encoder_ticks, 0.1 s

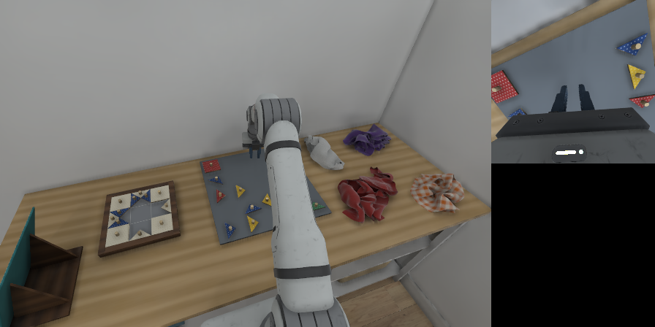R joints 12 59 66 -1 49 5, 754 -145 880, 10 -3 -99, -29 -96 0, 22. Torso joints 541. Base. Camera 3 126 1577, 70 -21 -68, -29 -96 0
2181,2719,2802,2041,2604,2110,22,541,0,0,2048

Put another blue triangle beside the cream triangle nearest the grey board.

2225,2757,2726,2031,2632,2158,22,541,0,0,2048
